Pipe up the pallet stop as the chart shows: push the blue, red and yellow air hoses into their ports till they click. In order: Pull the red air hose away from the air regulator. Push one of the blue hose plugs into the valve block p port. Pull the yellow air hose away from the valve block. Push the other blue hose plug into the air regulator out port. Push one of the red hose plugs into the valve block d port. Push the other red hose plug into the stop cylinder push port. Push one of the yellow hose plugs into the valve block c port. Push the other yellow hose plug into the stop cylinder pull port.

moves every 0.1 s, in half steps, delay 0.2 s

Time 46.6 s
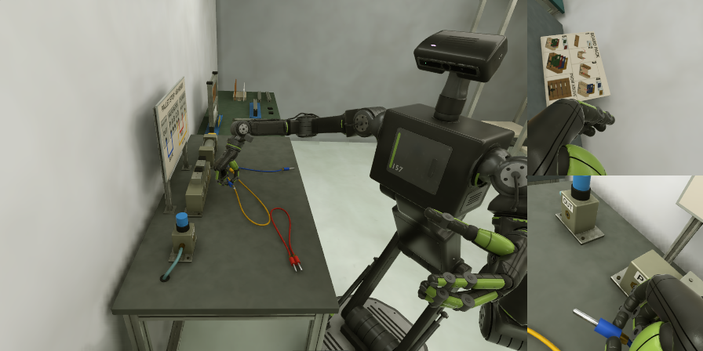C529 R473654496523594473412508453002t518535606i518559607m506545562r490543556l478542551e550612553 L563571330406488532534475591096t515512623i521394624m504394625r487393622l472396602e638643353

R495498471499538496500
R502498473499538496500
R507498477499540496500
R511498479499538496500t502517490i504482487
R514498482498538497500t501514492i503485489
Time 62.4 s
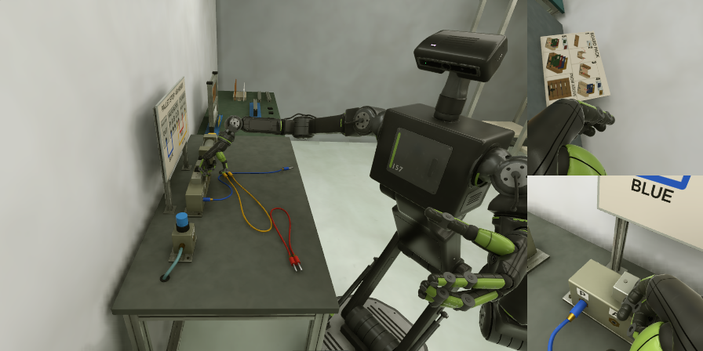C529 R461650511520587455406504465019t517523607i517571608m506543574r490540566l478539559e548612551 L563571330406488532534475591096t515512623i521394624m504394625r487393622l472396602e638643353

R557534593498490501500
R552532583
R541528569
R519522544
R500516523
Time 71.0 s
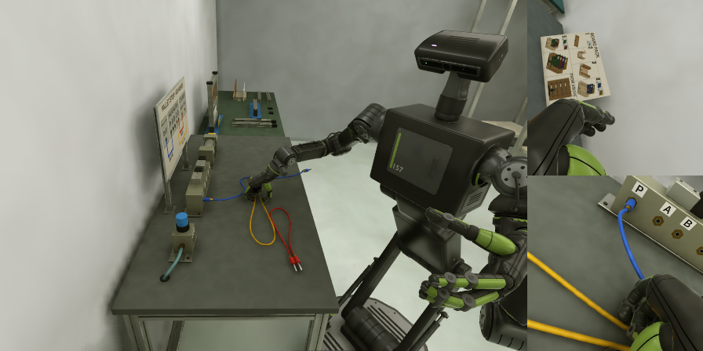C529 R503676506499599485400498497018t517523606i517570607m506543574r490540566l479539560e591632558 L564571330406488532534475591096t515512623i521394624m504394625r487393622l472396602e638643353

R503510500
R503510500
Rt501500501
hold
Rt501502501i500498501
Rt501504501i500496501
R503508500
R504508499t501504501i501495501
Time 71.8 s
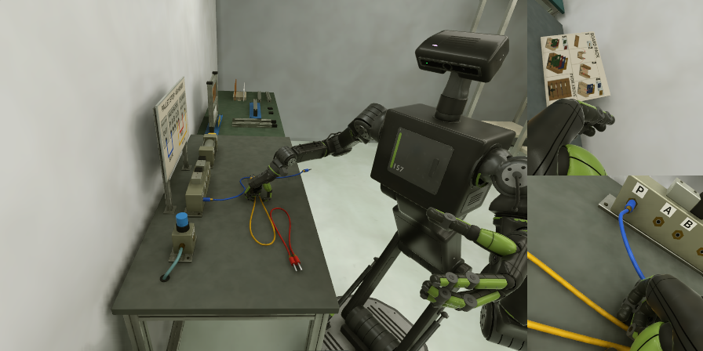C529 R503676506498599485400498497016t517524606i517569607m506543574r490540566l479539560e591632558 L564571330406488532534475591096t515512623i521394624m504394625r487393622l472396602e638643353

R504506499i501495500
Rt501502500i501495500
Rt500499500i500499500
R505504496t501509497i501491496m500500498r500500498l500500498
R509504493t502518492i503483490m500500497r500500497
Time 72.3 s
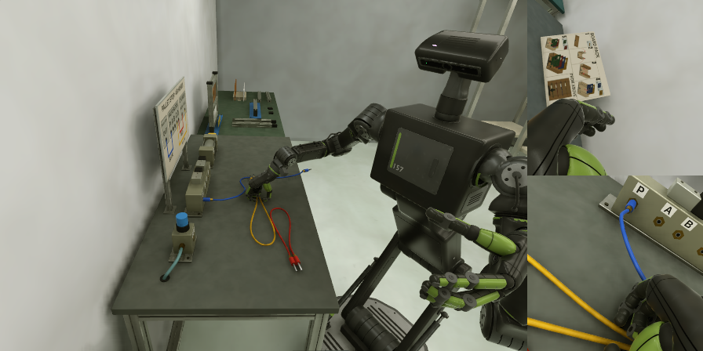C529 R503676506499599485400498497009t517528606i518562607m506543574r490540566l479539560e591632558 L564571330406488532534475591096t515512623i521394624m504394625r487393622l472396602e638643353

R516502488500502500500t503522490i504481488m500500497l500500497
R523500484500506500500t502516493i503485492m500500497r500500497l501500497
R532500480502514499500t501513495i502488495m500500497r500500497
R542500475502524499500t501509496i502490496m500500497l501501498
R547502476502530499500t501507497i502491497m500500497r500500497l500500498
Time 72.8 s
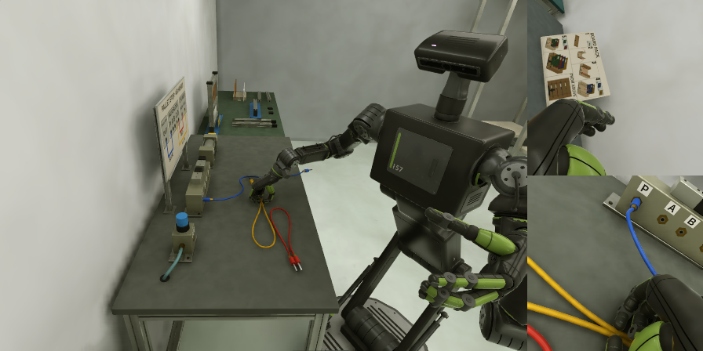C529 R508676502499599486400499503000t518536605i519557606m507543570r491540562l479539556e594636555 L564571330406488532534475591096t515512623i521394624m504394625r487393622l472396602e638643353

R550502479502532499500t501505498i501493498m500500497l500500498
R546502484500526497500t500503499i499494499m500500497r500500497l500500498
R540502489500520497500t500502499i499495499m500500497l500501498
R529502492502514499500t500501499i500496499m500501498r499501499
R520502497t500501500m500501500r499502500l500501500
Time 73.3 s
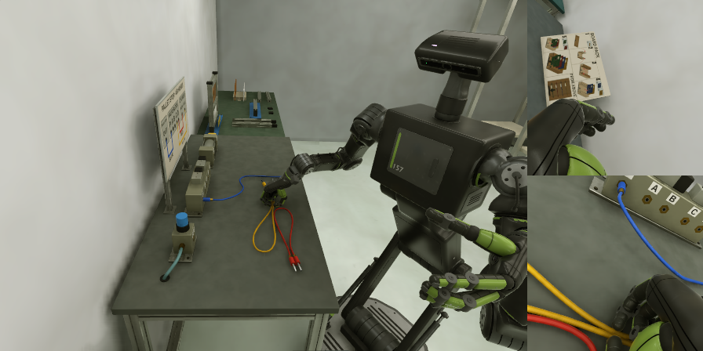C529 R519676498496599486404500527000t517535606i519556607m507543565r491540558l479540553e602644546 L564571330406488532534475591096t515512623i521394624m504394625r487393622l472396602e638643353

R512504499i500498500m500501502r499502501l500500502e505498504
Rm500500504r500501502
Rt500501500m500500504r500500503l500499503
Rm500500504r500499503
Rr500500502
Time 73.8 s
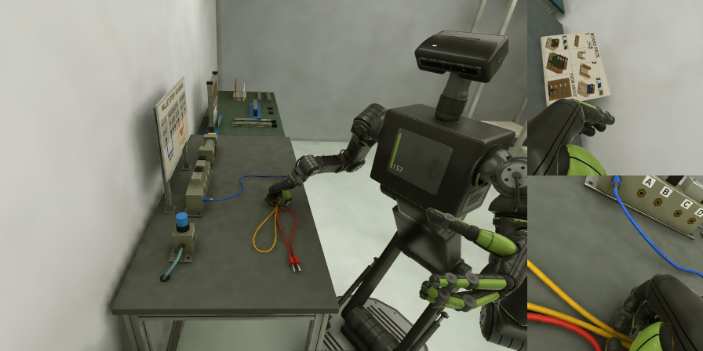C529 R521676497496599487405500530001t517535606i519557608m507544568r490541560l478540554e604644546 L564571330406488532534475591096t515512623i521394624m504394625r487393622l472396602e638643352

R503502500t500499500i500501500m500500502r500500502l501500502
Rt500496501i499505500m500500502r500500502
R503500500t500493502i499509500m500499504r500499503l501500503
R503496500t500493501i499509500r500499503l500500502
R501494502t500494500i499508500m500500502r500500502l500500502
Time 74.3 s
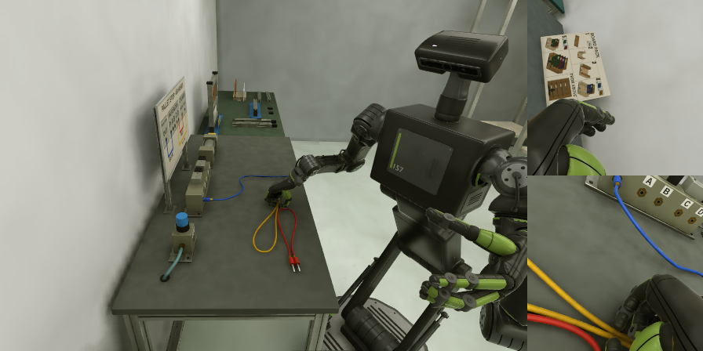C529 R522676497496599487405500530005t517532606i518561607m507544572r490541564l479539557e604644546 L564571330406488532534475591096t515512623i521394624m504394625r487393622l472396602e638643352

R500490500t500496499i500503500m500501501
R497482500t500499499i500501500r500500501
R494472499
R482454496500498500500t500501500
R465436491499496498500
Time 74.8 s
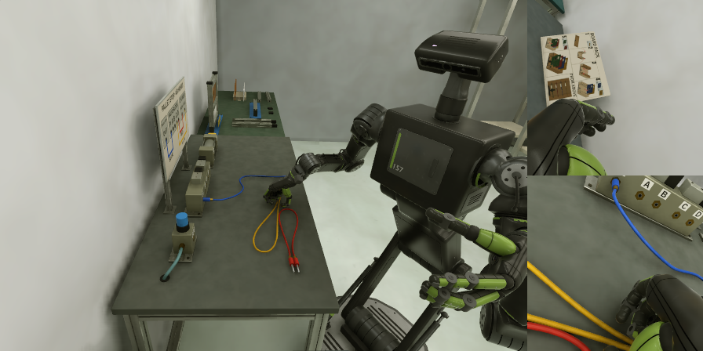C529 R521672497496599487405500530014t517526606i517568607m507544574r490540566l479539559e602644546 L564571330406488532534475591096t515512623i521394624m504394625r487393622l472396602e638643352

R447432491499482498500e413484512
R437440494499464496500
R439454500498454494500
R447468503498450494500
R456478509499450496500
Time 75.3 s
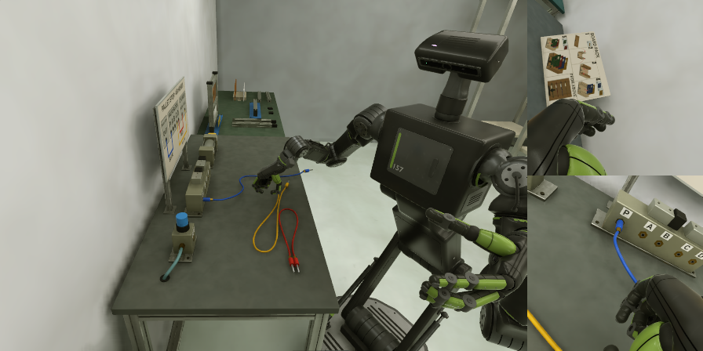C529 R508657495502599486400503506014t517527606i517567607m507544574r490540566l479539559e581639550 L564571330406488532534475591096t515512623i521394624m504394625r487393622l472396602e638643353

R461484512499450496500
R465488514498450497500
R472490519498450497500
R481492525499450496500
R492492529500450497500
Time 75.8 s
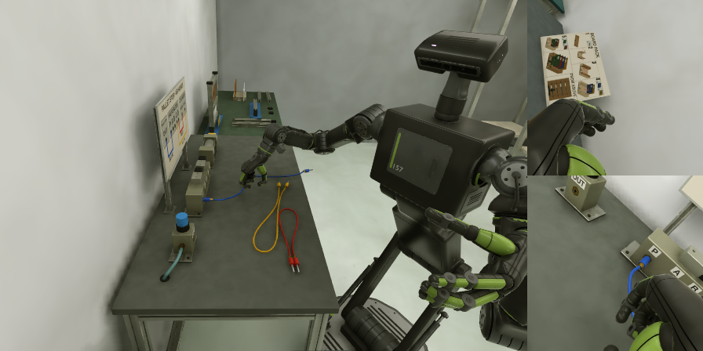C529 R497653499512599490409507460014t517527606i517567607m507544574r490540566l479539559e572628556 L564571330406488532534475591096t515512623i521394624m504394625r487393622l472396602e638643353

R504494535500450497500
R514496540502450496500
R524498547502450496500
R535498554502450496500
R548500562503450498500
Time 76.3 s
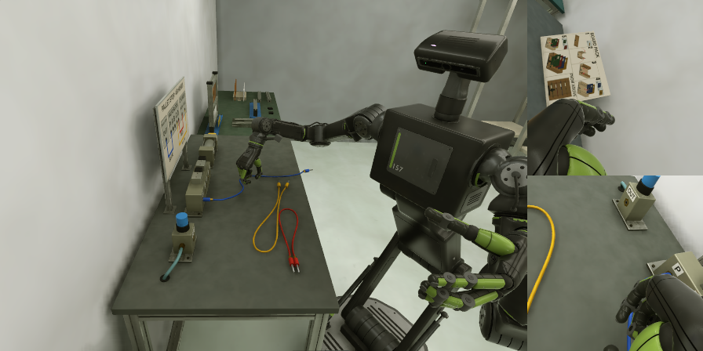C529 R499653509517598499437510423014t517527606i517567607m507544574r490540566l479539559e569622559 L563571330406488532534475591096t515512623i521394624m504394625r487393622l472396602e638643353

R556500565503448498500
R564504569505448496500
R569506573505450496500e536490517
R575508576503450498500e545470528
R576510578503450498500e547460532
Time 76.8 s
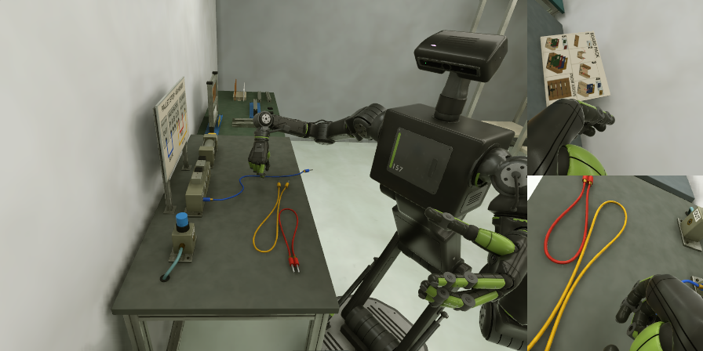C529 R513654528517598511479514403014t517527606i517567607m507544574r490540566l479539559e577621563 L564571330406488532534475591096t515512623i521394624m504394625r487393622l472396602e638643353

R579514578505450496500e550474522
R581518579506450498500e555490513
R585520580504452499500e563494509
R590524580504458499500
R585524573503470498500
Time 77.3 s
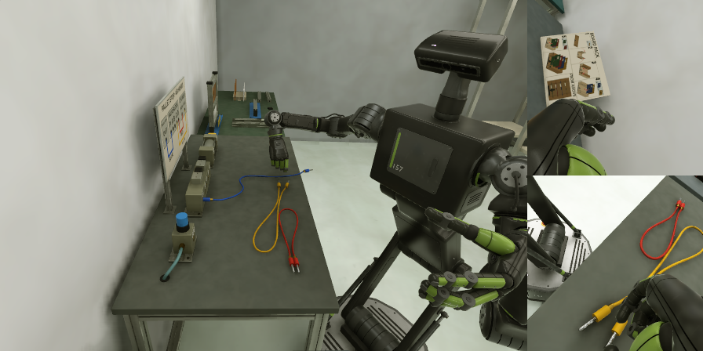C529 R534659550509598520524518405014t517527606i517567607m507544574r490540566l479539559e592615568 L564571330406488532534475591096t515512623i521394624m504394625r487393622l472396602e638643353

R573522565502482499500
R554518549502490499500
R535514531
R517508515
hold
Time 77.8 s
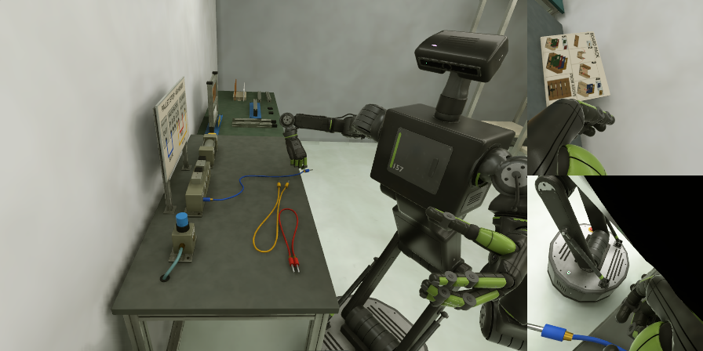C529 R551665566506597523540519410014t517527606i517567607m507544574r490540566l479539559e606615568 L564571330406488532534475591096t515512623i521394624m504394625r487393622l472396602e638643353

hold
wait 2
R499498498
R499500498
R499500498
hold
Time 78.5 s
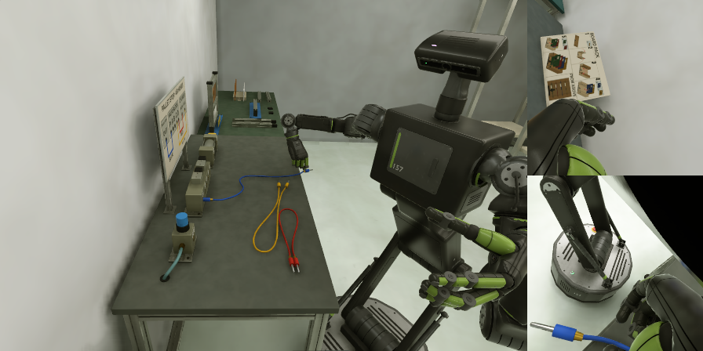C529 R551665567506597523540519410014t517527606i517567607m507544574r490540566l479539559e607615568 L564571330406488532534475591096t515512623i521394624m504394625r487393622l472396602e638643353

hold
R506502501500498503500
R511506507499496506500
R519514515497494510500
R526520520497492515500
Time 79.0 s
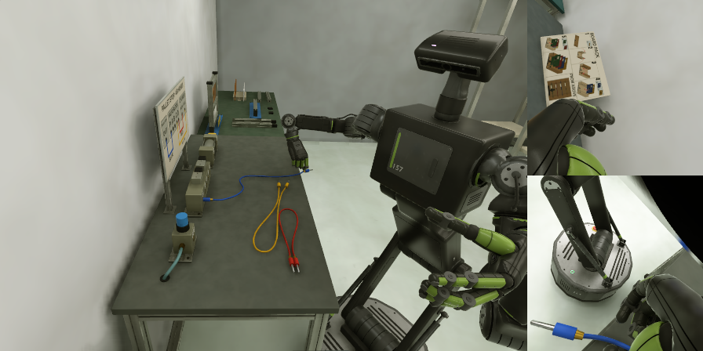C529 R552666568504597523541520411014t517527606i517567607m507544574r490540566l479539559e608615567 L564571330406488532534475591096t515512623i521394624m504394625r487393622l472396602e638643353

R526522520496492518500
R524522517495492516500
R517520512496494511500
R512518509499496506500
R509518505
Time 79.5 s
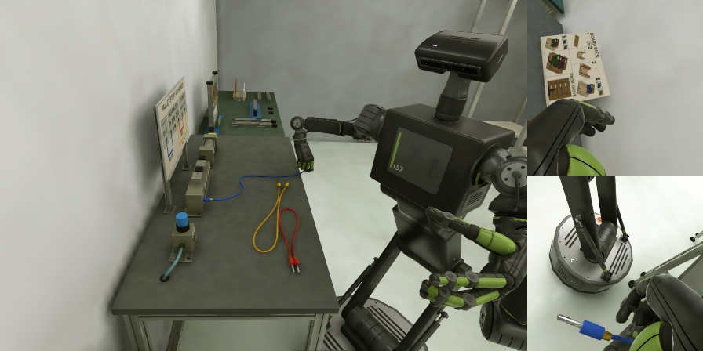C529 R557672573489598519544522413014t517527606i517567607m507544574r490540566l479539559e618617564 L564571330406488532534475591096t515512623i521394624m504394625r487393622l472396602e638643353

R505518504
R504518502
R503514500
R502510499
R500506497
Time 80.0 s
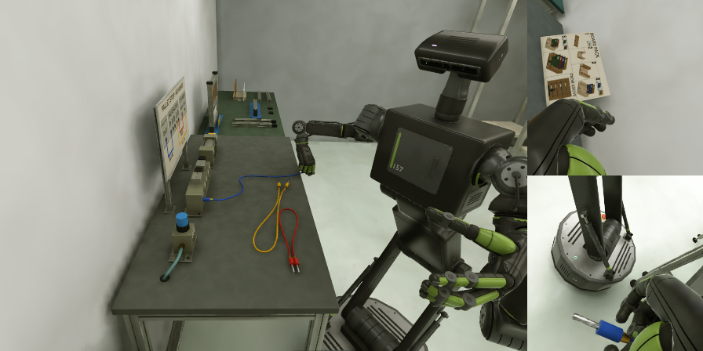C529 R559678574488597519544523413014t517527606i517567607m507544574r490540566l479539559e619619563 L564571330406488532534475591096t515512623i521394624m504394625r487393622l472396602e638643353

hold
hold
hold
hold
hold
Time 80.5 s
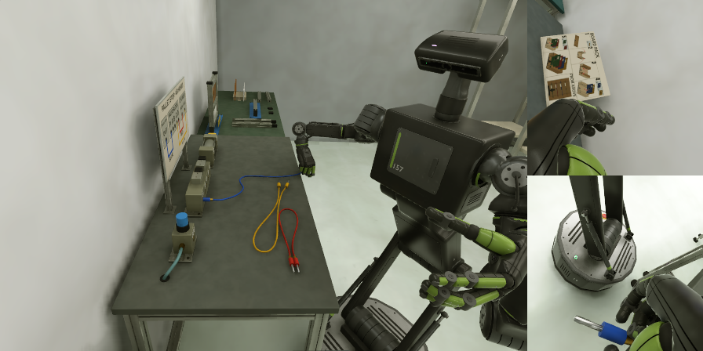C529 R559679574488597520544523413014t517527606i517567607m507544574r490540566l479539559e619619563 L564571330406488532534475591096t515512623i521394624m504394625r487393622l472396602e638643353

hold
Rt500505500i500495500
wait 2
Ri501495500
Rt500501500i501495500
Rt500502500
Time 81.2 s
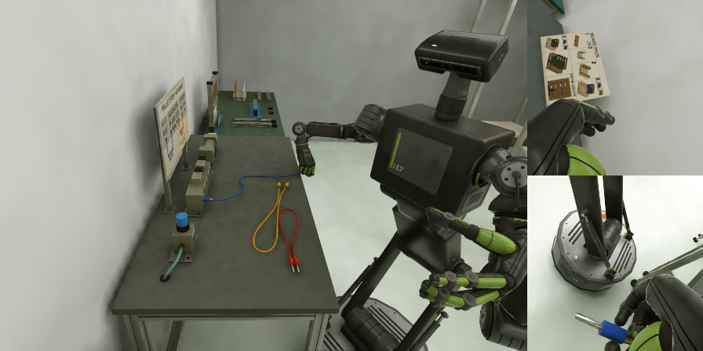C529 R559679574488597520544523413007t517531606i518563608m507544574r490540566l479539559e619619563 L564571330406488532534475591096t515512623i521394624m504394625r487393622l472396602e638643353

Rt500503500i500495500
Rt501504498i501495498r500500499
Rt502513493i503487492m500500497r500500497l500500498
Rt503520487i505481486
Rt502521488i502481486m500500497r500500497l501500497
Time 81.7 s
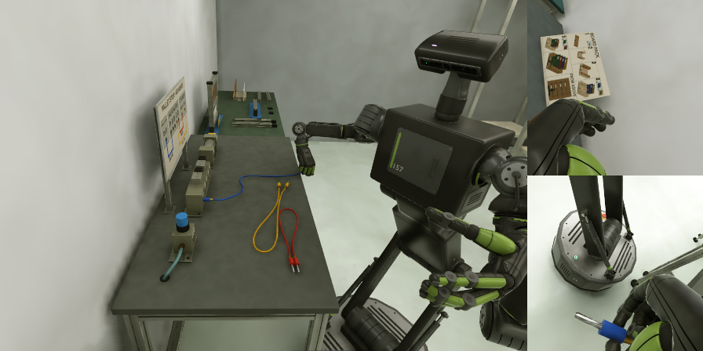C529 R559679574488597520544523413003t518533606i519558608m507544574r490540566l479539559e619619563 L564571330406488532534475591096t515512623i521394624m504394625r487393622l472396602e638643353

Rt503522488i499481488m500500497r500500497
Rt504521489i503480487m500500497r500500497l501501498
Rm500500497r500500497l500500498
Rt504520488m500500497r500500497l500500498
hold
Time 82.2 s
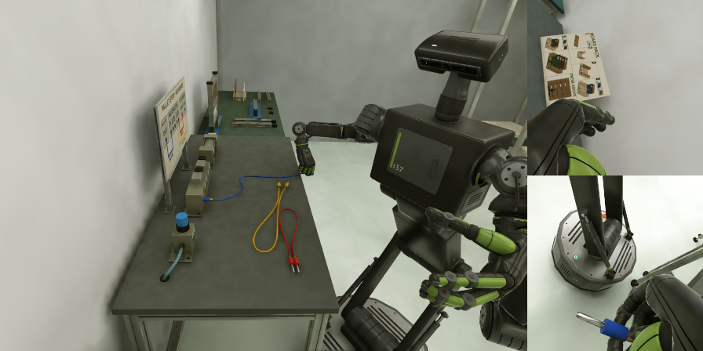C529 R559679574488597520544523413000t517535605i519557607m507544569r490540561l479540556e619619563 L564571330406488532534475591096t515512623i521394624m504394625r487393622l472396602e638643353

R500498500m500500497r500501497l500501498
hold
Rm500500497l500501498
hold
Rm500501498r499501499l500501499
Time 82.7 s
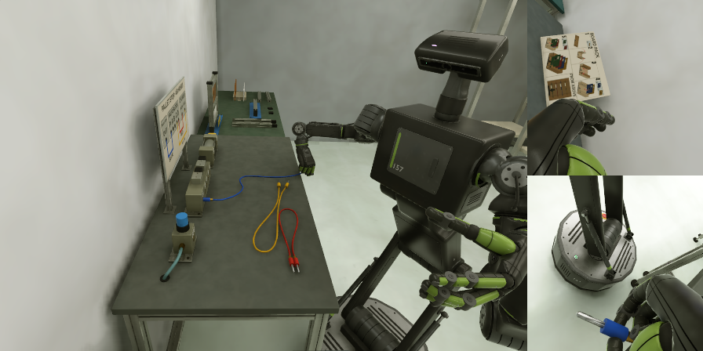C529 R559679574488597520544523413000t517535605i519557607m507544565r490541557l479541553e619619563 L564571330406488532534475591096t515512623i521394624m504394625r487393622l472396602e638643353

R498494497
R494484495
R484474489r500502499l500500499
R467464477
R447458465
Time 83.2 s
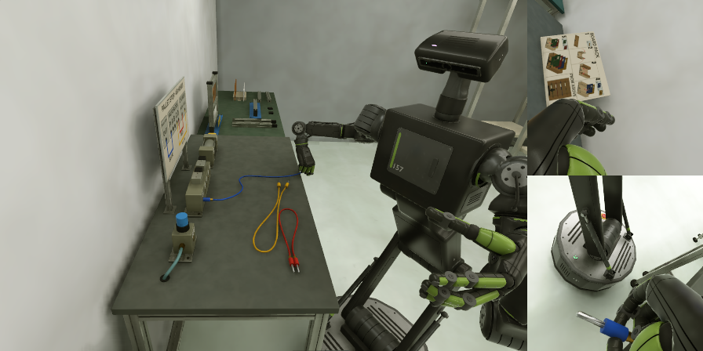C529 R558677574488597520544523413000t517535605i519557607m507545562r490542556l478542551e618618564 L564571330406488532534475591096t515512623i521394624m504394625r487393622l472396602e638643353

R429458454500504500500
R417458445500506500500
R415460440502506499500
R416462438503508500500
R418464437503512500500
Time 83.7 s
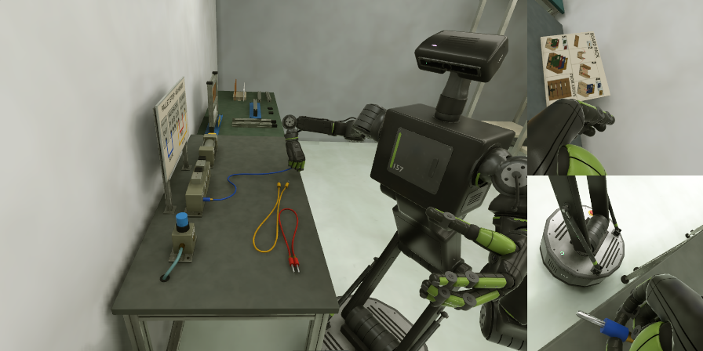C529 R540666562489597520542523412000t517535605i519557607m507545562r490543556l478542551e601618567 L564571330406488532534475591096t515512623i521394624m504394625r487393622l472396602e638643353

R418464434503516500500e420480504
R420466430502520499500
R425470427502526499500
R427474425504530499500
R431480427504534499500
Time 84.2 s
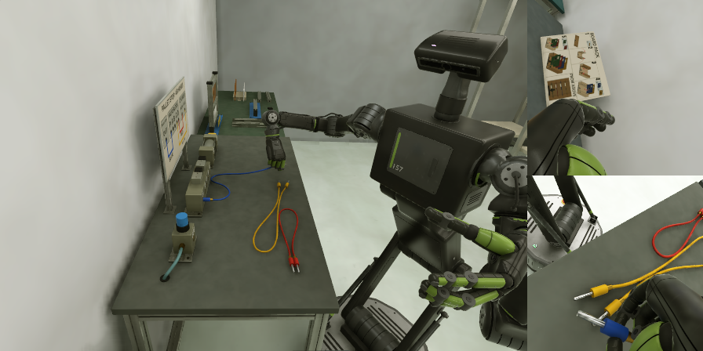C529 R518657544494597523529524407000t517535605i519557607m507545562r490543556l478542551e579613567 L564571330406488532534475591096t515512623i521394624m504394625r487393622l472396602e638643353

R438486430504538499500
R447492435503538498500e443454491
R460496442503538498500
R472498451503540498500
R479498453502540499500
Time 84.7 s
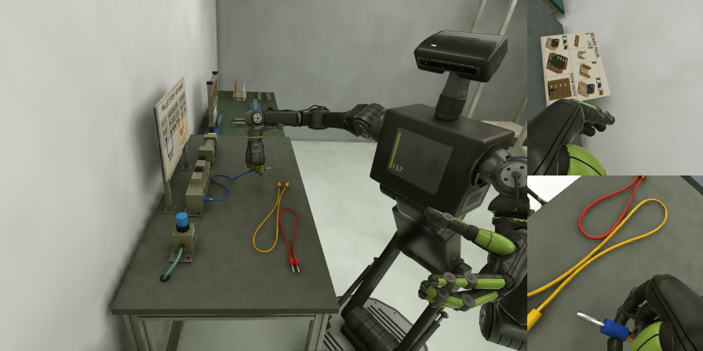C529 R501653525506596527499527404000t517535605i519557607m507545562r490543556l478542551e562602564 L563571330406488532534475591096t515512623i521394624m504394625r487393622l472396602e638643353

R481498456500538497500
R484498457500538497500
R484500457500540497500
R485500458502540496500
R486498460500538497500
